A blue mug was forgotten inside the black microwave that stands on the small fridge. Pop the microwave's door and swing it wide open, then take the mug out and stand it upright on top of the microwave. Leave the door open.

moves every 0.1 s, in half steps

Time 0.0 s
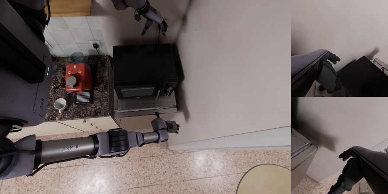C568 R556748294500600500599500510096t515488623i526605624m505606625r484606622l460602603e480644261 L520641402500600500401500490096t515512623i526395624m505394625r484394622l460398603e435544428

hold
Rt500503501i500497501m500496500r500496500l501497501 L501494490501502497500
R500498500t500507501i499493501m500493500r501493500l501495503 L505484475503506491500
R500496500t500510501i499490501m500490500r501491500l501493503 L507472452504512485500
Rt500510500i499490500m500490500r501490500l501495503 L506460433506516479500
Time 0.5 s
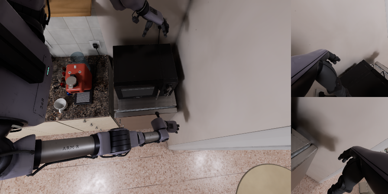C568 R557747294500600500599500510084t515497624i525596626m505597625r485597622l462595606e482641261 L522636395508600502400509496096t515512623i526395624m505394625r484394622l460398603e435542427

Rt500510500i499491500m500490500r501490500l501495502 L499456419505520475500
Rt500510500i499491500m500490500r501490500l501494502 L494456411501524473500
Rt500511500i499490500m500489500r501490500l502492502 L485460409496526476500
Rt500506500i499490500m500489500r501490500l502491501 L477464407495526477500
Rt500508500i500498500m500498500r500495500l502493501 L468468408491528479500
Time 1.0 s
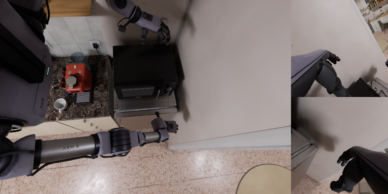C568 R556747294500600500599500510054t515511624i523580626m505580625r486581622l464584609e482641262 L519625370532595498407531518096t515512623i526395624m505394625r484394622l460398603e437535421

Rt499500500i500500499m500499500r500499500l500498500 L459472409491530482500
Rt500502500i500498500m500498500r500498500l501497500 L453478418488530486500
Rt500505500i500496500m500498500l501497500 L450482425489530491500
Rt501516498i499491499m500496499 L457486439490524492500
Rt500501500i500499500m500499500 L467492457492518496500
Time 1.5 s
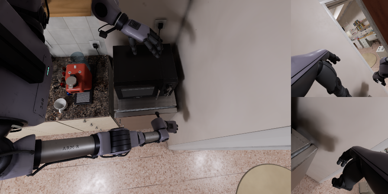C568 R556747294500600500599500510039t515522624i523575625m505578625r486579622l465579609e482641262 L508619350539590482418544537096t515512623i526395624m505394625r484394622l460398603e437529415

Ri500502500 L481496479494510499500
L493498493
L499500498
hold
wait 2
R502500496
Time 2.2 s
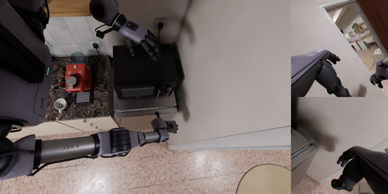C568 R556747294500600500599500510048t515516624i523578625m505578625r486579622l465579609e482641262 L506619348539590479419544539096t515512623i526395624m505394625r484394622l460398603e437529414

R504502492501504497500
R506504487503506493500
R509504484503508491500
R512504478503510491500
R512504475505510489500
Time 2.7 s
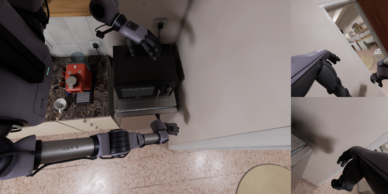C568 R559748290506600502600494504048t515516624i523578625m505578625r486579622l465579609e481643260 L506619348539590479419544539096t515512623i526395624m505394625r484394622l460398603e437529414

R515504468506510487500
R516504463506512484500e477528484
R514504460508514483500e476528482
R516500458511514481500
R513498455511512481500
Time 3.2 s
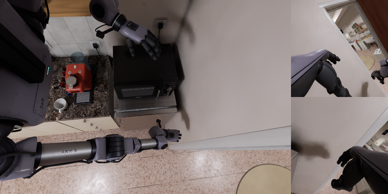C568 R564749280521597508598479492048t515516624i523578625m505578625r486578622l465579609e475650255 L506619348539590479419544539096t515512623i526395624m505394625r484394622l460398603e437529414

R511498452513510480500
R510494450514508478500
R506490451516508477500
R499488448517506479500
R496484450520502480500
